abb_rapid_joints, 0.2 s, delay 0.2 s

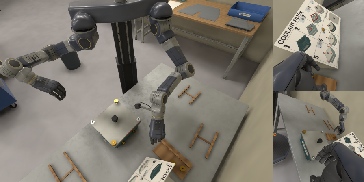R joints 107 70 -69 95 110 -109 -80, 266 -435 322, 0 -1 -100, 26 97 -1, 40, tips 15 19 124, 21 74 126, 4 74 125, -13 75 122, -28 76 109. L joints 22 48 -72 80 26 -64 33, 570 28 162, 0 -1 -100, -95 32 -1, 23, tips 15 -20 124, 15 -73 125, 6 -44 74, -10 -40 66, -21 -39 59. Torso joints 754. Base. Camera 855 -88 916, -64 10 -76, 22 97 -5
T_ROB_R: MoveAbsJ [106.9,70.1,-69.2,94.8,109.6,-109.2,-80.3], vmax, fine, tool0;
T_ROB_R: g_MoveTo 39.7;
T_ROB_R: Set_thumb [15.0,19.2,124.4];
T_ROB_R: Set_index [21.3,74.2,125.6];
T_ROB_R: Set_middle [4.3,73.6,125.4];
T_ROB_R: Set_ring [-13.0,74.7,122.0];
T_ROB_R: Set_little [-27.6,76.1,109.3];
T_ROB_L: MoveAbsJ [22.1,48.4,-71.7,79.8,26.4,-64.0,33.1], vmax, fine, tool0;
T_ROB_L: g_MoveTo 23.3;
T_ROB_L: Set_thumb [15.2,-20.0,124.2];
T_ROB_L: Set_index [15.3,-73.1,125.2];
T_ROB_L: Set_middle [6.1,-43.5,73.9];
T_ROB_L: Set_ring [-9.8,-40.5,65.7];
T_ROB_L: Set_little [-21.3,-38.7,59.3];
Set_torso [754.2];
Set_base [0.0,0.0,0.0];

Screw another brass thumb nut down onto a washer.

T_ROB_R: MoveAbsJ [106.9,70.1,-69.3,94.8,109.5,-109.2,-80.3], vmax, fine, tool0;
T_ROB_R: g_MoveTo 39.8;
T_ROB_R: Set_thumb [15.2,19.0,124.4];
T_ROB_R: Set_index [21.3,73.7,125.6];
T_ROB_R: Set_middle [4.3,73.5,125.3];
T_ROB_R: Set_little [-28.0,76.6,109.3];
T_ROB_L: MoveAbsJ [19.3,51.0,-66.8,64.2,25.3,-58.0,34.7], vmax, fine, tool0;
T_ROB_L: g_MoveTo 24.8;
T_ROB_L: Set_thumb [15.2,-19.0,123.9];
T_ROB_L: Set_index [15.5,-74.4,124.9];
T_ROB_L: Set_middle [5.8,-43.7,74.5];
T_ROB_L: Set_ring [-9.9,-40.9,65.8];
T_ROB_L: Set_little [-21.5,-38.9,59.9];
